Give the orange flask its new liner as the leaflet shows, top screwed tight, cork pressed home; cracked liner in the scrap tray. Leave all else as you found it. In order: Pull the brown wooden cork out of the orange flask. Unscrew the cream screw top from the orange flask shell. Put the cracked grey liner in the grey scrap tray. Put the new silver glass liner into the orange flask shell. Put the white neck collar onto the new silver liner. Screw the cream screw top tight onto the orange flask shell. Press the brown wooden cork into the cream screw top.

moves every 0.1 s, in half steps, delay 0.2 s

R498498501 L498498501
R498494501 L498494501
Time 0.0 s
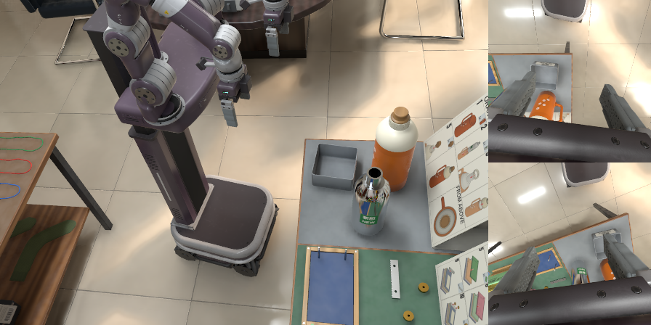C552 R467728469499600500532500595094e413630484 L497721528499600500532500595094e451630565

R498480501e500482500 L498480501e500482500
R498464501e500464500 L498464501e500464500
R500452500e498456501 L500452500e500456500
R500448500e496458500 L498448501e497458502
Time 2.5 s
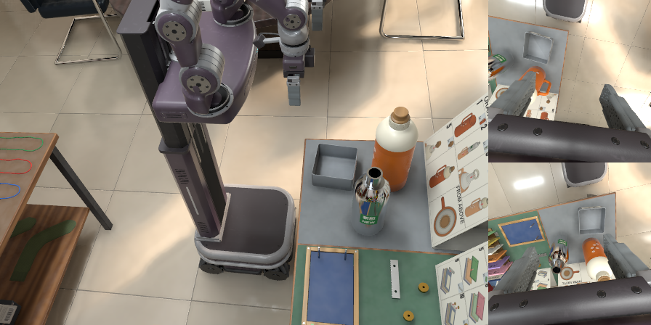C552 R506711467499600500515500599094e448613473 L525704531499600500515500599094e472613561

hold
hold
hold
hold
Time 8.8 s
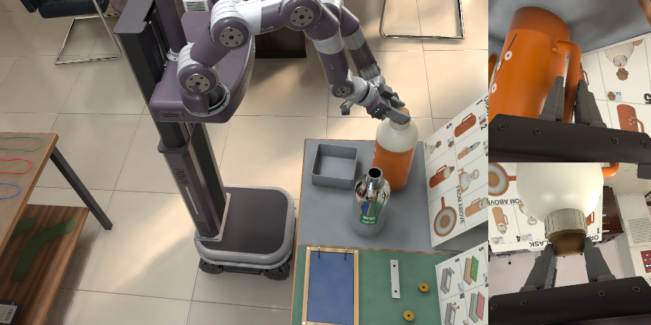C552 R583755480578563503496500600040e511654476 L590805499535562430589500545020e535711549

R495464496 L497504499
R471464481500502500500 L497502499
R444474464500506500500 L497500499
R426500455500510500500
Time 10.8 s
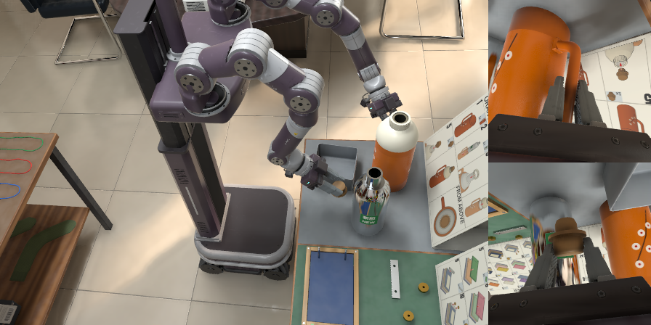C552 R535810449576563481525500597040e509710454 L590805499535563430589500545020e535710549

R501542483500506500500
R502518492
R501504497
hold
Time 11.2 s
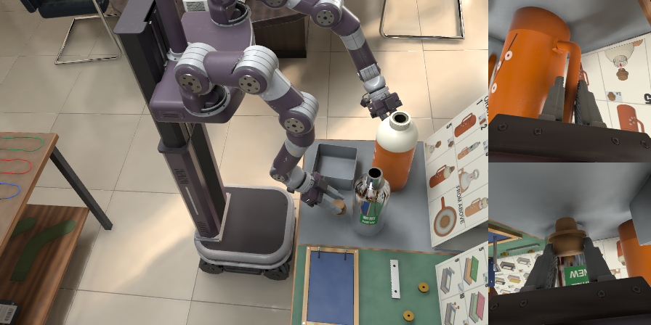C552 R536823444574563476530500595040e507719453 L590805499535563430589500545020e535710549

hold
R498508501
R497516502
R497516502
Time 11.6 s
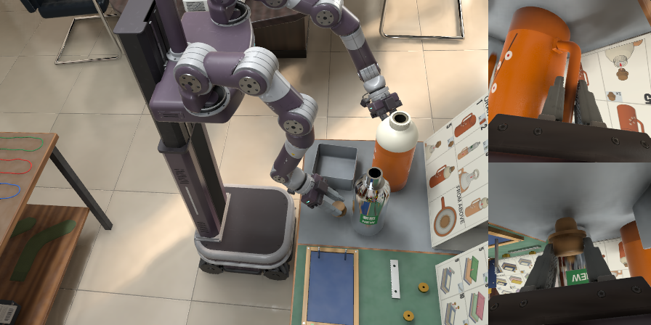C552 R536824444574563476530500595040e506720453 L590805499535563430589500545020e535710549

R497514502
R500510500
R498508501
R498506501499500503500
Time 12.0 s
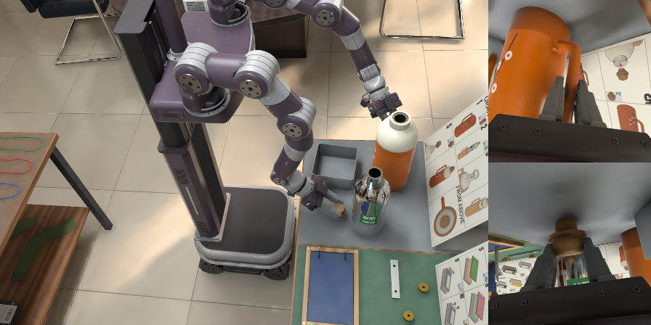C552 R536827444574563476530500595040e505723453 L590805499535562430589500545020e535710549

hold
hold
R500500500500500500500
hold
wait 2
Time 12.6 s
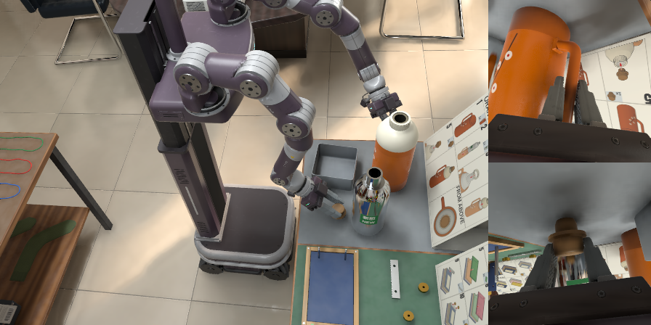C552 R536827445574563476531501595040e505723453 L590805499535562430589500545020e535711549

R498498501
hold
hold
hold
R500498500500500500530
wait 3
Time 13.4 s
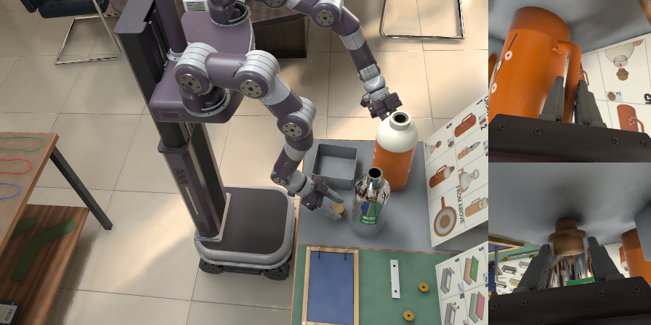C552 R536827445574563476531501595070e506723454 L590805499535562430589500545020e535711549

hold
R490494504
R478486507503500501500
R480466513513506501500
R488440519530518502500
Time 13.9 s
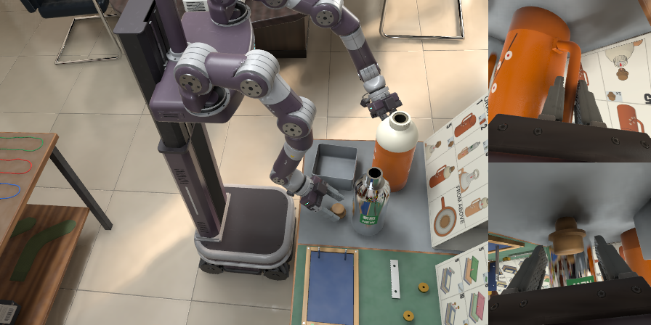C552 R534826445574563476531500595070e505722453 L590805499535562430589500545020e535711549

R503422524543528504500
R517412527553536504503 L498498501
R529410527555542508500
R534410528554546511504
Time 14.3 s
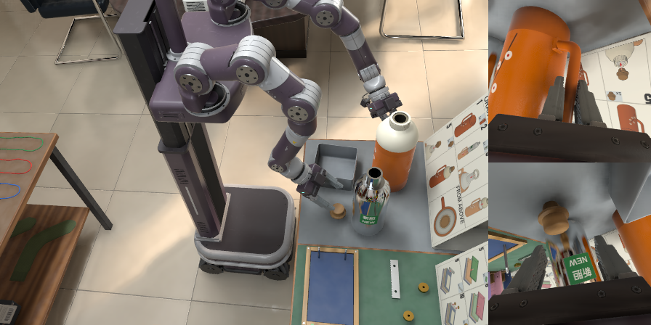C552 R534808451566573483552471580073e511702455 L590805499535562430589500545020e535711549

R534410528551546513500
R537410529547548515500
R539412527545548519500
R542412528542550521500
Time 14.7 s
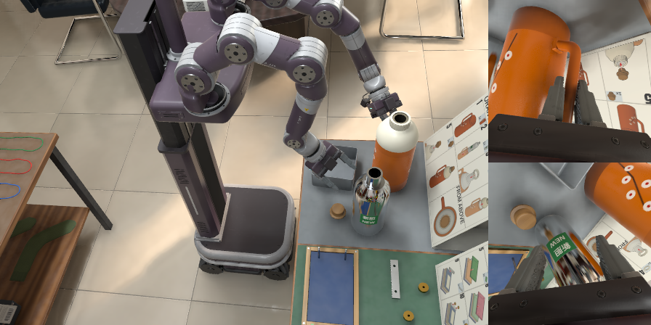C552 R542789457553584490579456543074e513674460 L590805499535562430589500545020e535711549

R543414527537552521500
R544414529536554522503
R547416529531556523500
R550422530528560525500
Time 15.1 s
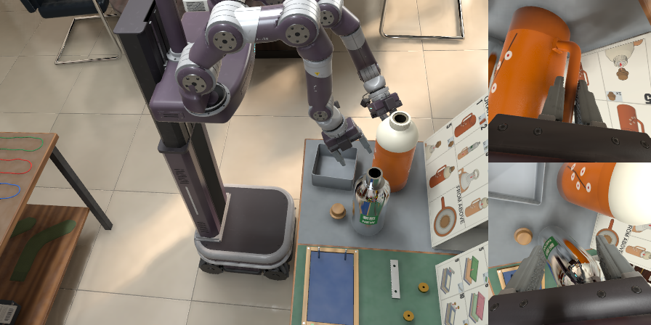C552 R550773462538592496592462503077e509653465 L590805499535562430589500545020e535711549

R555430534525564524500
R560442538523566521500
R562454534519568519500
R563466536515570516503
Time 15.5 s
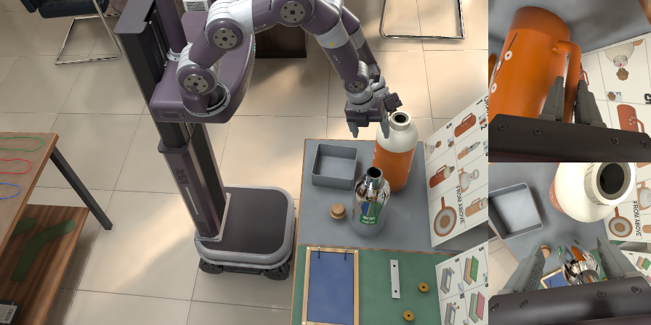C552 R562759469520598500587482454077e508646470 L590805499535562430589500545020e535710549

R565480535511568514500
R562492534508564512500
R550500527505552508500
R536502520505536504500
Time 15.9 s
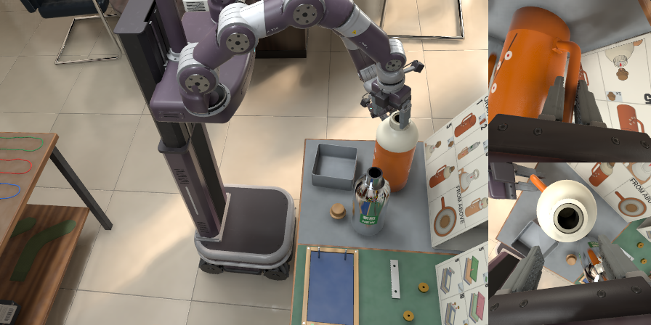C552 R576755476508600501554496416080e515654474 L590805499535563430589500545020e535710549

R521502510503522501500
hold
hold
hold
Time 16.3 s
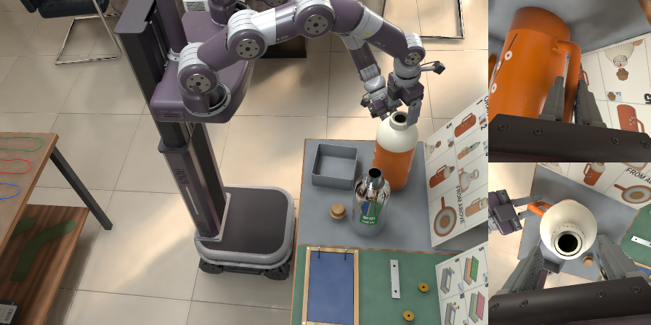C552 R581755479506600501538499407080e519661475 L590805499535563430589500545020e535710549

hold
R495512503499500506500
R493526504496500509500
R495536503498500508500
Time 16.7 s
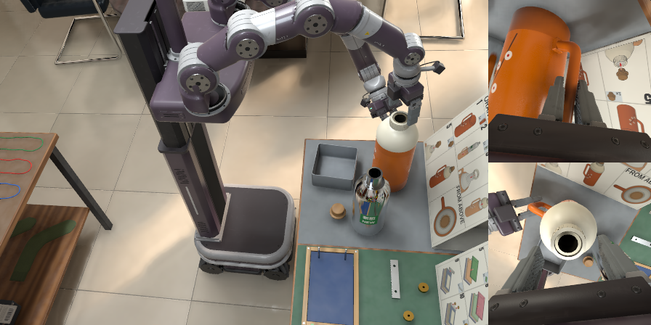C552 R581757479503600500538499408080e519662475 L590805499535563430589500545020e535710549

R496538500
R496532500
R496520500500500500500
R497508502
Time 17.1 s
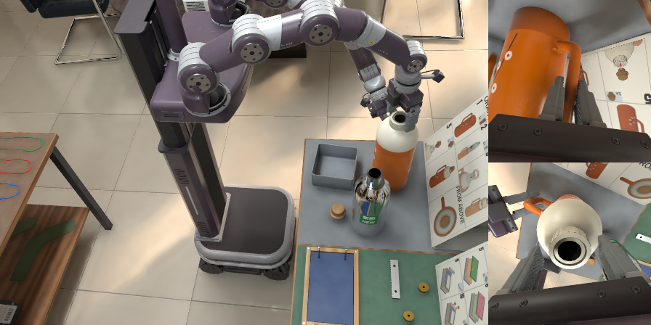C552 R581764479500600500538500408080e522668476 L590805499535563430589500545020e535710549

R498500501
hold
R497498499500500500460
hold
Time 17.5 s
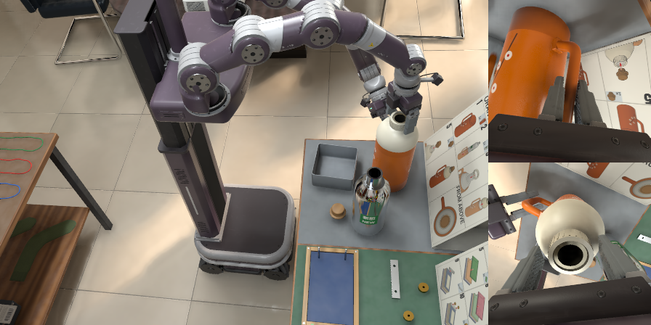C552 R580765480500600500538500408080e522670476 L590805499535563430589500545020e535710549

hold
L497498499
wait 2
R498498501499456498500
R498498501499410498500
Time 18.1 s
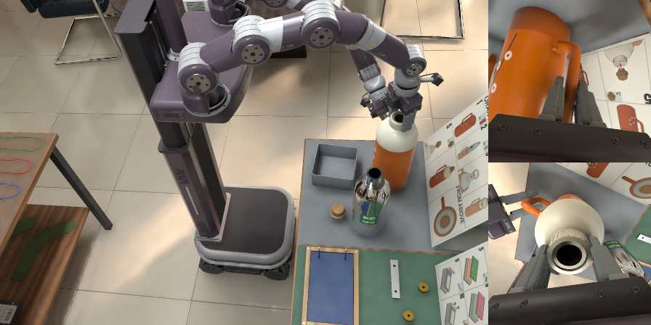C552 R580765479500600500538500408056e522670476 L590805499535563430589500545020e535710549

R498498501498392501500
R497498499498392501500
R497498499497394499500
R497498499497394499500
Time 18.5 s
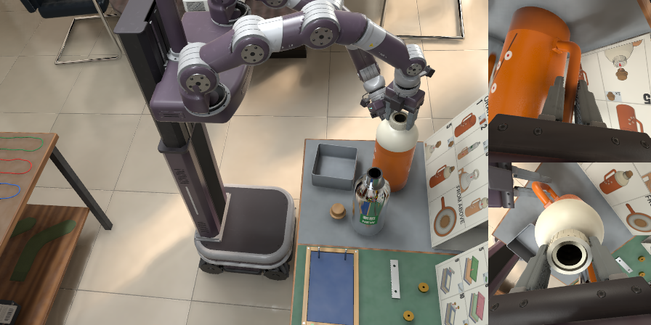C552 R581765480500600500585500447057e522670476 L590805499535562430589501545020e535710549

R497498499497394499500
R497498499497394499500
R498498501497394499500
R498498501497394499500
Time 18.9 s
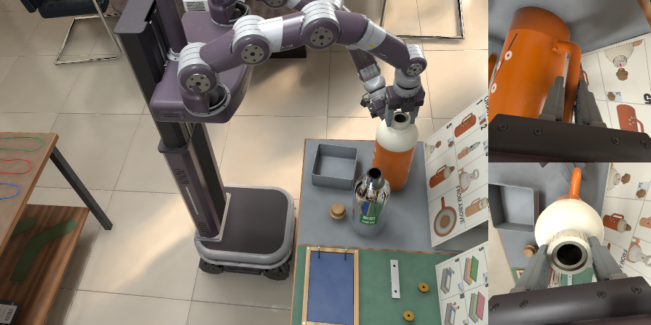C552 R580765480500600501594500534056e522670476 L590805499535562430589500545020e535710549

R497498499496394498500
R497498499498394497500
R498498501499394498500
R500498500497394499500
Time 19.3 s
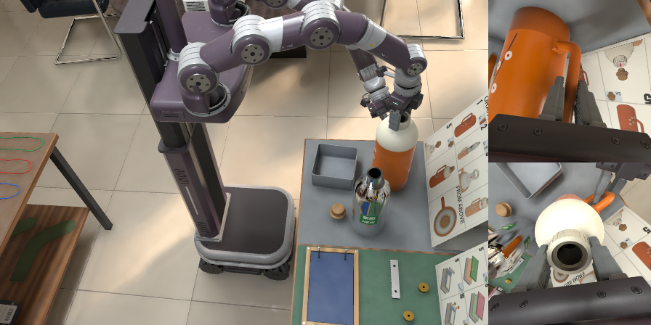C552 R580765480500600500550500587057e522669476 L590805499535562430589500545020e535710549

R498498501497394499500
R497498499499394498500
R497498499499394498500
R497498499497394499500
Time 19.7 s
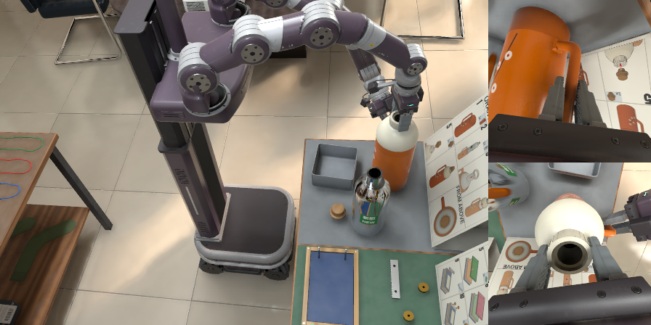C552 R580765480500600500472500596056e522670476 L590805499535562430589500545020e535710549

R498498501497394499500
R498498501499394498500
R497498499498394497500
R497498499498394497500
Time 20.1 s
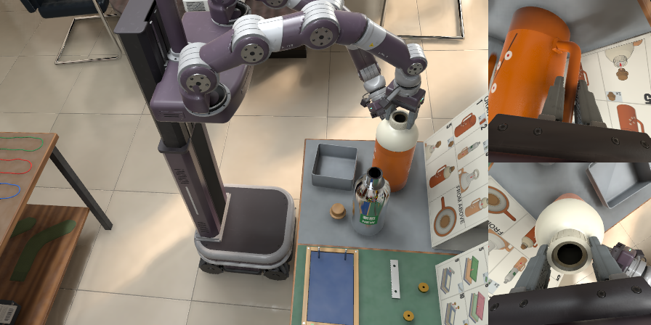C552 R580765480499600500412499547056e522670476 L590805499535562430589500545020e535710549

R500498500498394497500
R500498500499394498500
R500498500498394497500
R498498501498394497500
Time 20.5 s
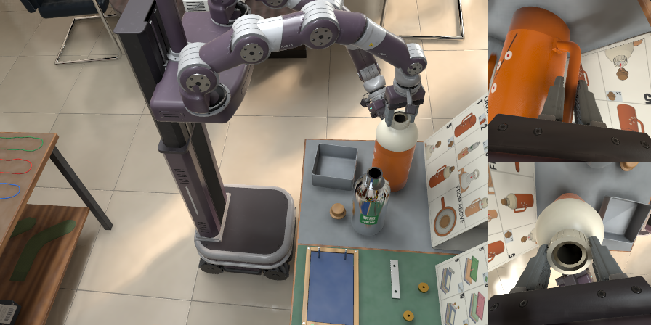C552 R580764480499600500405499469056e522670476 L590805499535562430589500545020e535710549

R498498501498394497500
R498498501499398498500
R500498500499424498500
R499498498501456497513
